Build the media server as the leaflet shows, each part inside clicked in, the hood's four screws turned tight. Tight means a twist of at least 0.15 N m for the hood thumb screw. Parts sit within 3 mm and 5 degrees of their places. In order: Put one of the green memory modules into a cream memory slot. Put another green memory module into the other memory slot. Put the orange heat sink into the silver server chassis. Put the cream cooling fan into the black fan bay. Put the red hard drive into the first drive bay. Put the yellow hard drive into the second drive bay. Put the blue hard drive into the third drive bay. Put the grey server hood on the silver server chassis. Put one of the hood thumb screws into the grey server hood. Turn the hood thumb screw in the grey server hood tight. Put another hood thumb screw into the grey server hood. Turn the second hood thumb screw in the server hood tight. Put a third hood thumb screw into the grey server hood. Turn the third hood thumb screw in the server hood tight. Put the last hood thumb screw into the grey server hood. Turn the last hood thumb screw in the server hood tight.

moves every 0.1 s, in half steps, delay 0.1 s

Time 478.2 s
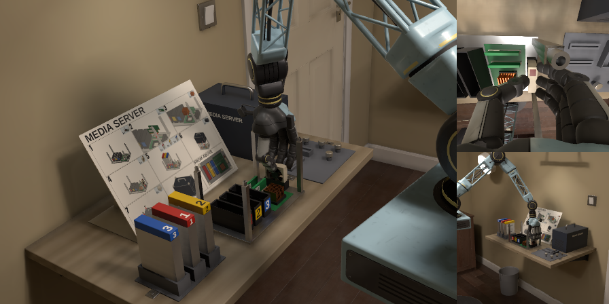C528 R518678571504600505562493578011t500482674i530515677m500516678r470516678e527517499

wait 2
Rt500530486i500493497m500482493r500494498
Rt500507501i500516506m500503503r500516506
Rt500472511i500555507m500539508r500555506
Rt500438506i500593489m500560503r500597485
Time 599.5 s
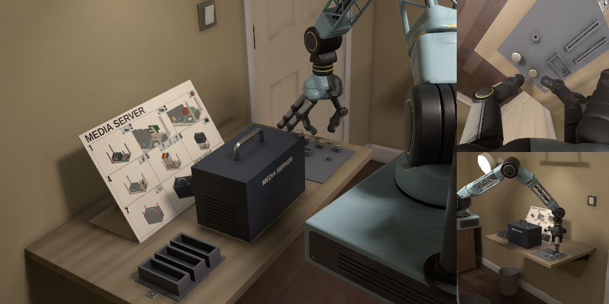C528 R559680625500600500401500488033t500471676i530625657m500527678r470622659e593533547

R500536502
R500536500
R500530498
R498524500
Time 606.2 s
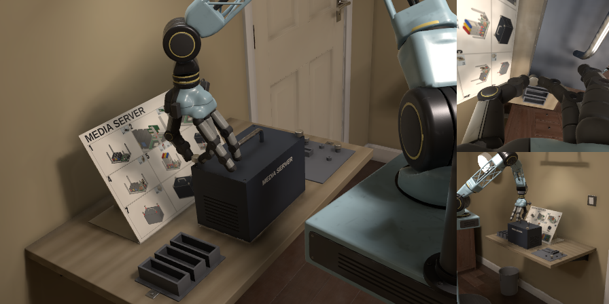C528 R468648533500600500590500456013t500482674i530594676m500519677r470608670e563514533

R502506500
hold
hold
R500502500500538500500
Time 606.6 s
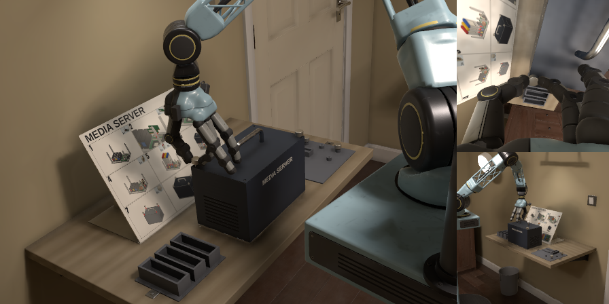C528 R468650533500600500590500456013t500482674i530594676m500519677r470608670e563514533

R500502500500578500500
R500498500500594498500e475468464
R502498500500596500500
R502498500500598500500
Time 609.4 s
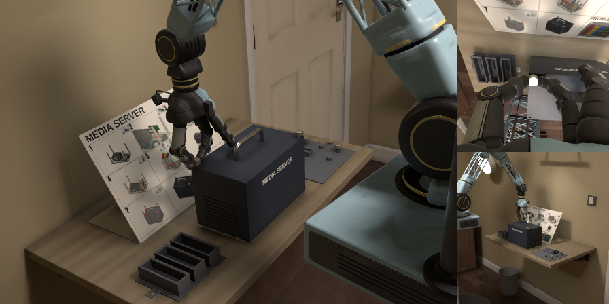C528 R468650532501600500564500577013t500481675i530594676m500518677r470608670e523493481

R502496500500506500500
R502494500
hold
R502492500
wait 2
R502492502t500527487m500458476
R500490502500498502500t500508497m500486495
R500490502500492502500t500499500m500500501
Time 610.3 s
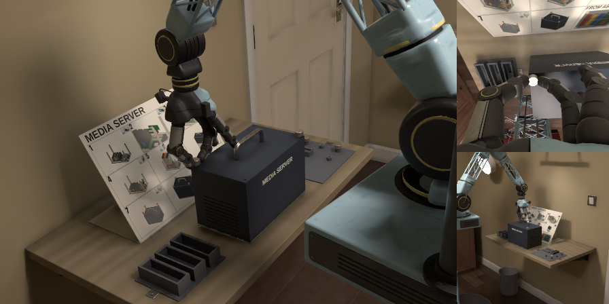C528 R468650532501600500569500572014t500481675i530594676m500518677r470608670e522493480

R500490502500482502500m500501500
R500492500500450500500t500500499
R500498498500418500500m500500499
R500502500500402500500t500497499i500502499m500502499r500501499
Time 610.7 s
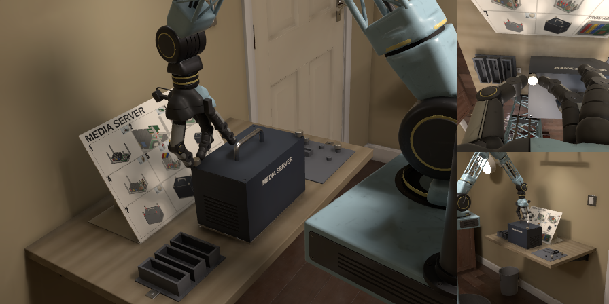C528 R468648533500600500555500584019t500478675i530594676m500520678r470608670e524493481

R500500498500400502500t500494500i500512494m500506500r500507495
R500500498498402502500t500492500i500520489m500506500
R500500498498402500500t500495501m500504501r500514489
R500500500500402500500i500517488r500510492
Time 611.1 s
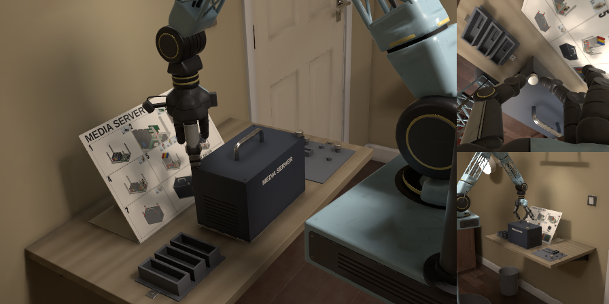C528 R468648532500600500492500600025t500475675i530601673m500524677r470609670e529493487

R500500498500402500500i500511492r500509493
R502500498500402500500i500509493r500509492e531506537
R500500500500402502500i500505496r500505496
R500498502498402502500r500504497
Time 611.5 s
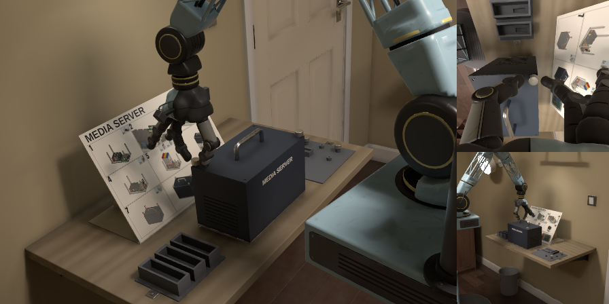C528 R468648532500600500420500560032t500471676i530622659m500526678r470621660e535493494

R500498500498402500500
R500500500500402500500i500501499
R502500500500402502500
R502500498500402502500
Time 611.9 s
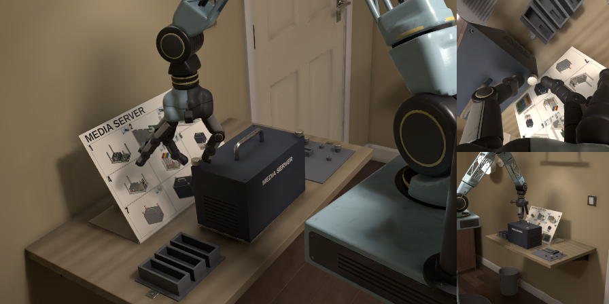C528 R468648532500600500401500489032t500471676i530624657m500526678r470624658e541495502

R502500500500402500500
R500500500500402500500
R500500500500402500500
R502500500500402500500
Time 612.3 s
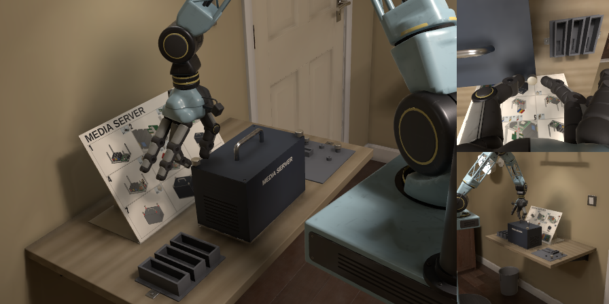C528 R468648532500600500435500424032t500471676i530624657m500526678r470623658e547498509

R502500502500404500500
R500500502500404502500
R500500502500406502500e533528546
R500500500500406500500
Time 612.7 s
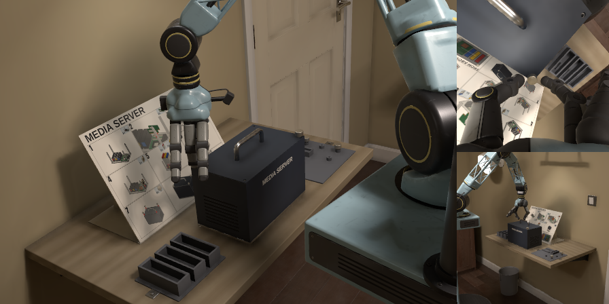C528 R468648532500600500494500400032t500471676i530624657m500526678r470623658e553502518

R500500500500406500500
R500500500500406500500
R500500502500408502500
R500500502500422502500
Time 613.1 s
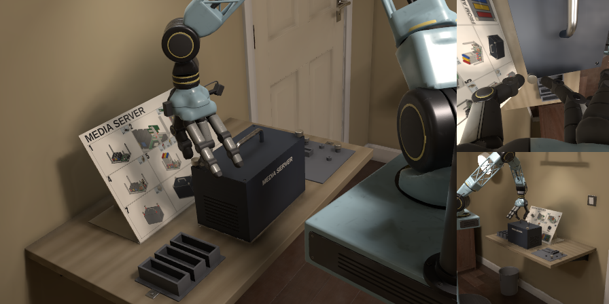C528 R468648532500600500569500427032t500471676i530624657m500526678r470623658e560509527

R500502500500458500500
R498506498
R498512500
R502514500e498510508
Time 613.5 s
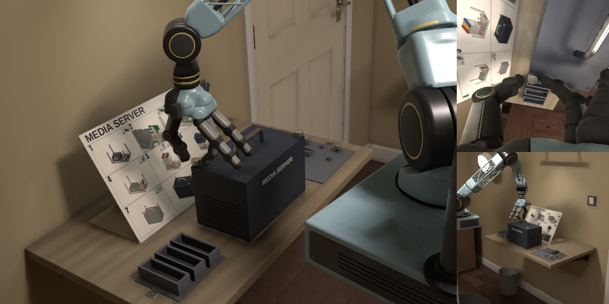C528 R468649533500600500590500457032t500471676i530624657m500526678r470623658e563513532

hold
hold
hold
R500496502500498500500t500502500m500498500
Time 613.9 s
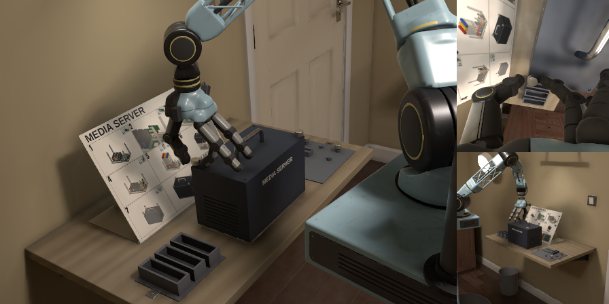C528 R468650533500600500590500456031t500471676i530624657m500526678r470623658e562515533

R498490502t500504500m500496500
Rt500504500
Rt500504500m500496500
Rt500504500m500496500
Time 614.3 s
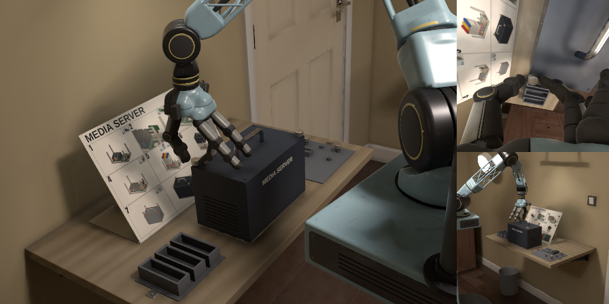C528 R468649533500600500590500457027t500473676i530624657m500523678r470623658e563514533

Rt500504500m500496500
R500500500500502500500t500504500m500501500
R500500500500508500500t500504500
R500500500500524500500t500501500m500496499
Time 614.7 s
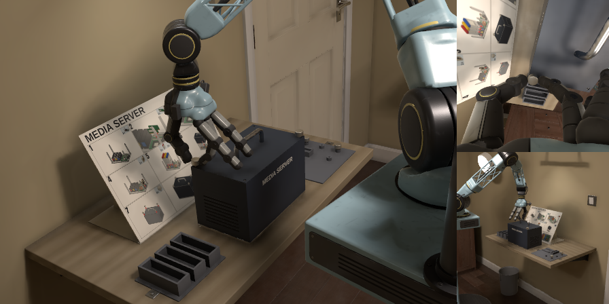C528 R468649533500600500590500457019t500478676i530624657m500521678r470623658e563514533

R502502500500544500500t500506498i500495504m500486496r500498501
R502502500500568500500t500512495i500493506m500478492r500495505
R500500500500586500500t500515494i500492506m500477491r500491507
R500500500500594500500t500515494i500492506r500492506
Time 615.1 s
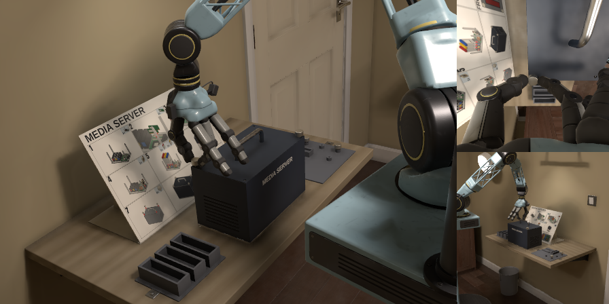C528 R468649533500600500571500430016t500479676i530621660m500519677r470620662e560510529

R500500500500596498500i500492506r500492506
R500500500500596498500i500492505r500492505e471474463
R500500498500594500500i500492505r500492505
R502500498500594500500i500492505
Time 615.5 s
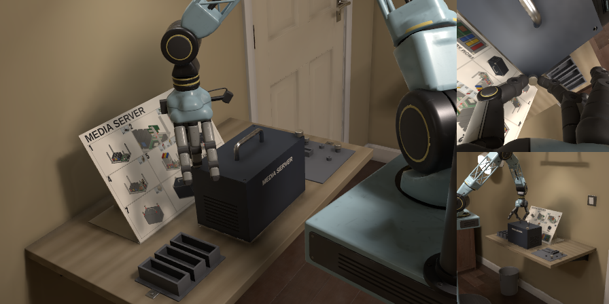C528 R468649533500600500507500400015t500479675i530611667m500518677r470610669e553504520

R500500498500596498500i500492505r500494504
R500502500500596498500i500492504r500494503
R502502498500596500500i500492504r500496502
R500504498500596500500i500493504
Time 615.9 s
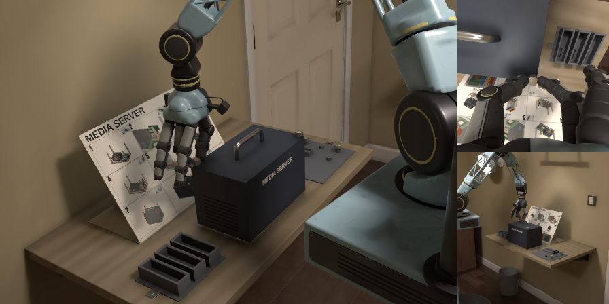C528 R468649533500600500439500421015t500480675i530602673m500518677r470602673e547499511

R500504498500596498500r500497501
R500504498500598498500
R500504498500600500500
R500504498500600500500r500497501e475494472
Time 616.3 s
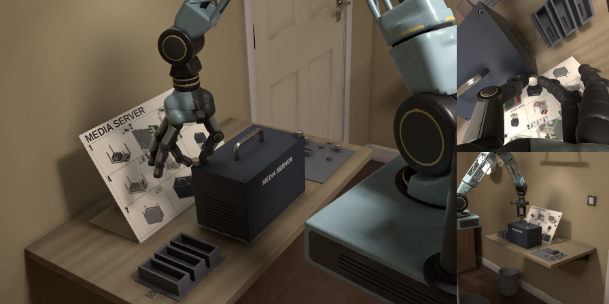C528 R468649532500600500401500483015t500480675i530595676m500518677r470598675e540496502

R500504498500600498500
R500504498498600498500
R500504498500600500500
R500504500500600500500
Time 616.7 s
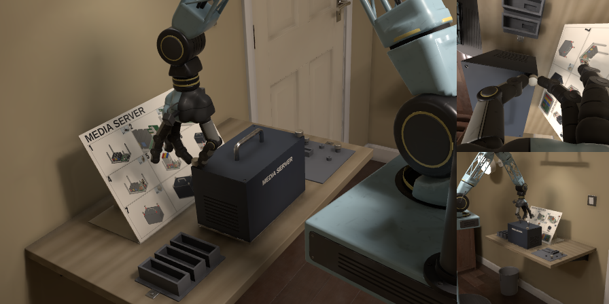C528 R468649532500600500418500557015t500480675i530595676m500518677r470595676e535494496

R500504498500600498500
R500504500498600498500
R500504500500600498500
R500504500500600498500
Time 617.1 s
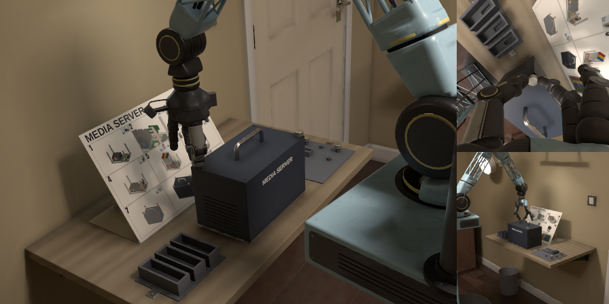C528 R468649533500600500480500598015t500480675i530595676m500518677r470595676e529493488

R500504500500600500500
R500504500500600500500
R502504500500584498500
R500504500500546498500
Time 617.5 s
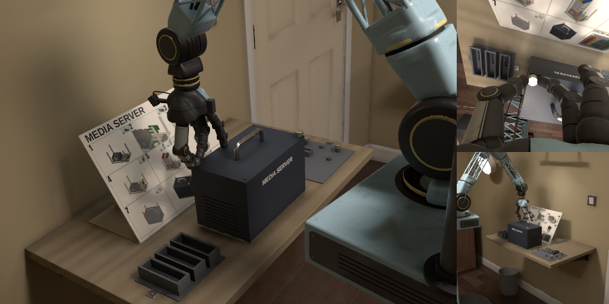C528 R468649533499600500553500584015t500480675i530595676m500518677r470595676e523493481

hold
hold
R500500500500496500500t500512496m500481493
R502496500500494500500t500505498m500492497
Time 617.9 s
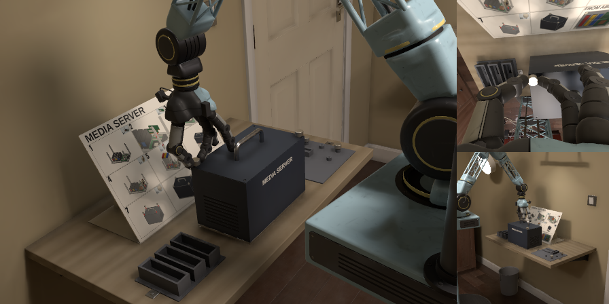C528 R468649533500600500570500571015t500480675i530595676m500518677r470595676e521493479

R502496500498492500500t500499500m500499500e510498508
R500496500498482500500m500501500e512498513
R500496498500450500500
R500498498500418502500t500500499m500501499
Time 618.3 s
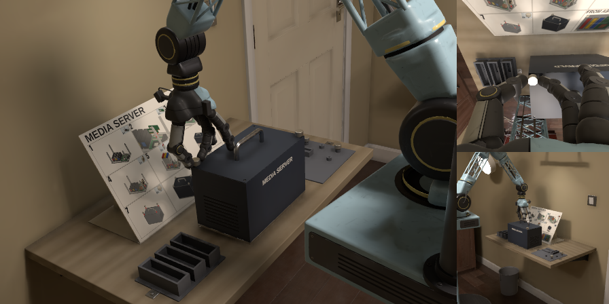C528 R468649533500600500566500575018t500478676i530595676m500519678r470595676e523493480

R502500498500402500500t500498499m500502499
R502500500500400500500t500495500i500507497m500505500r500507497
R500500498498402500500t500494500i500517491r500518490
R500500498498402500500t500495501i500521487r500520488
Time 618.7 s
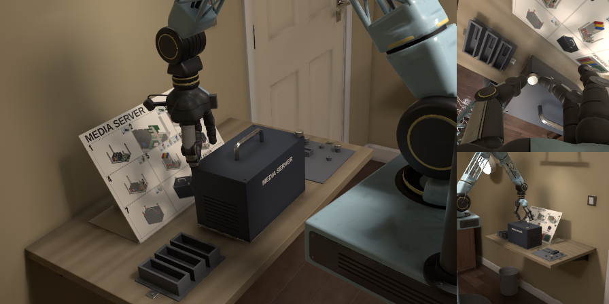C528 R468649532500600501501499600023t500476675i530596676m500522677r470596676e528493485

R500500500500402502500i500518487r500518488
R500500500500402502500i500514489r500513490
R502500500500402500500i500509492m500501500r500509493
R502500500500402500500i500506495r500506495
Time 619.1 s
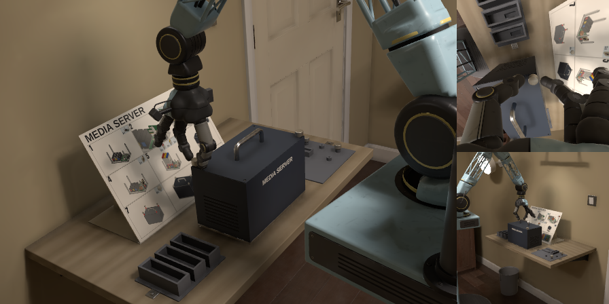C528 R468649532500600500433500574030t500472676i530618662m500526678r470618662e533493492

R500500500498402500500
R502500500498402500500e532510542
R502500502500402502500r500501499
R502500500500402502500
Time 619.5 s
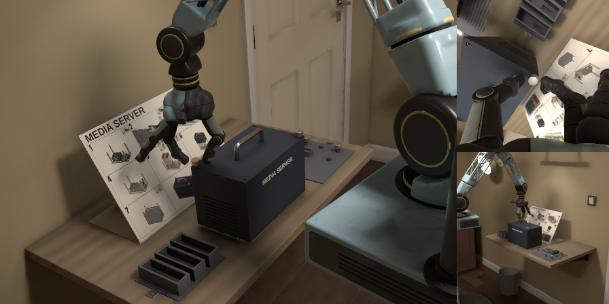C528 R468649532500600500400500508031t500471676i530624657m500526678r470624658e539495499

R500498500500402500500
R498500500500402500500
R500500502500402500500
R502500502500402500500
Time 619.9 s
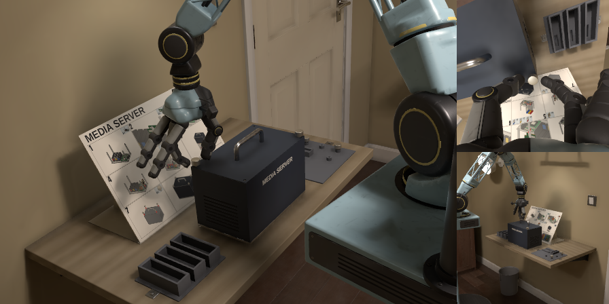C528 R468649532500600500422500438031t500471676i530624657m500526678r470624657e545497507

R500500500500402502500
R500500500498404500500
R500500500500406500500e531526546
R500500502500406502500
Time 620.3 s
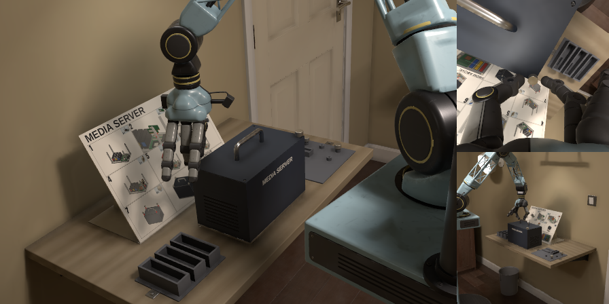C528 R468648533500600500485500401031t500471676i530624657m500526678r470624657e551501516

R500500502500406502500
R500500500500406500500
R498500500500406500500
R498500500500406500500
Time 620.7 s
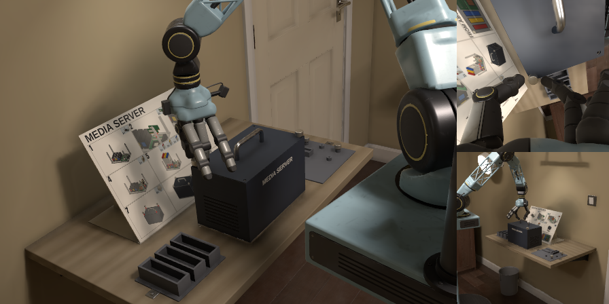C528 R468648533500600500554500416031t500471676i530624657m500526678r470624657e558507525

R500500500500422500500
R500500500500458500500
hold
hold
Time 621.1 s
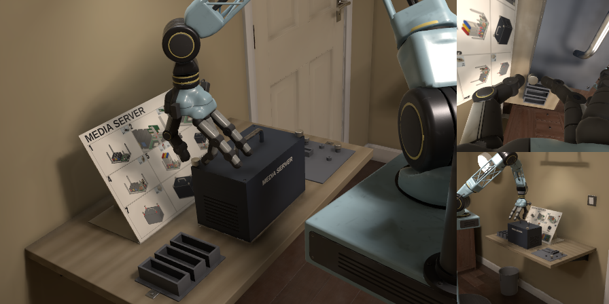C528 R468648533500600500590500457031t500471676i530624657m500526678r470624657e562513532

R500502500500500500500t500501500m500499500
R500504500t500505500m500496500
R500504500m500495500
Rt500505500
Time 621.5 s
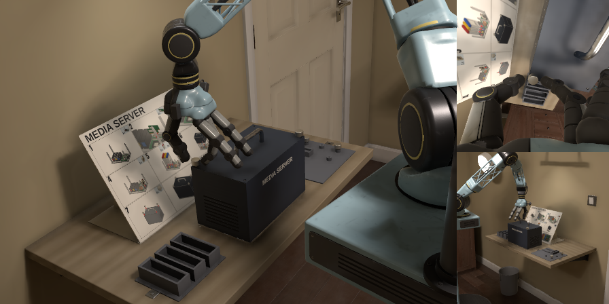C528 R468649533500600500590500457029t500472676i530624657m500525678r470624657e562513532

Rt500505500m500495500
Rt500505500m500495500
R500500500500502500500t500505500
R500500500500508500500t500502499m500496499
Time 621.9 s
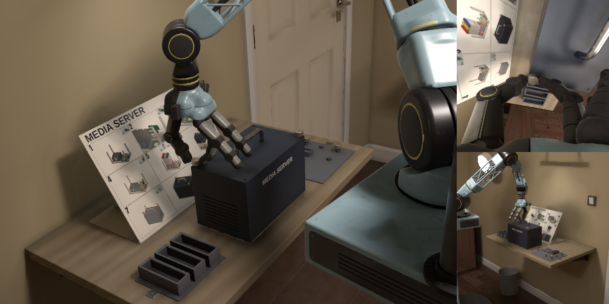C528 R468649533500600500590500457019t500478676i530624657m500521678r470624657e562514532

R500502500500524500500t500507497i500495504m500488495r500495504
R500502498500544500500t500513494i500493506m500479491r500493506
R500502498500568500500t500515494i500493506m500477490r500492506e483478474
R500500498500586500500i500492506r500492506
